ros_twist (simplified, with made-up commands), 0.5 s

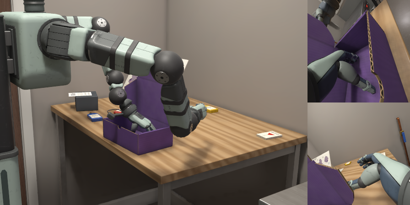R 545 -182 916, 21 96 -19, 98 -19 10, 64, tips 12 1 105, 17 77 105, 4 78 106, -11 78 103. L 424 -53 771, 7 0 -100, -61 79 -4, 81, tips 12 14 102, 18 -88 105, 3 -87 104, -11 -90 102. Base. Camera -357 -1296 1307, 54 81 -25, 83 -55 1

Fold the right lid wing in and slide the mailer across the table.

right_twist: {linear: {x: -0.101, y: 0.028, z: -0.004}, angular: {x: 0.07, y: -0.36, z: 0.18}}
right_gripper: {position: 0.065}
right_thumb: {thumb_x: 0.000, thumb_y: -0.003, thumb_z: -0.001}
right_index: {index_x: 0.000, index_y: 0.000, index_z: 0.000}
right_middle: {middle_x: 0.000, middle_y: 0.000, middle_z: 0.000}
right_ring: {ring_x: 0.000, ring_y: 0.000, ring_z: 0.000}
left_twist: {linear: {x: 0.000, y: 0.000, z: 0.000}, angular: {x: 0.00, y: 0.00, z: 0.00}}
left_gripper: {position: 0.081}
left_thumb: {thumb_x: 0.004, thumb_y: -0.006, thumb_z: 0.002}
left_index: {index_x: 0.000, index_y: 0.000, index_z: 0.000}
left_middle: {middle_x: 0.001, middle_y: -0.006, middle_z: 0.000}
left_ring: {ring_x: 0.000, ring_y: 0.000, ring_z: 0.000}
cmd_vel: {linear: {x: 0.000, y: 0.000}, angular: {z: 0.000}}
